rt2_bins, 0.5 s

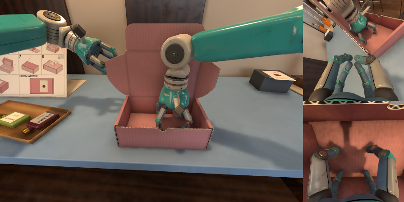R 482 -52 855, 0 0 -100, 73 69 0, 79, tips 0 -46 123, 47 0 123, 0 46 123, -47 0 123. L 578 122 1001, -9 -86 -50, -99 11 -1, 11, tips 0 12 123, 12 0 123, 0 -12 123, -12 0 123. Base. Head 2 31. Camera 165 2 1127, 85 2 -52, 3 -100 0

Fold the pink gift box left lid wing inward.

0 128 128 128 128 128 128 90 128 128 128 128 128 128 128 129 129 128 128 128 97 140 126 129 128 135 232 128 128 128 128 128 128 128 128 128 128 128 128 128 128 128 128 128
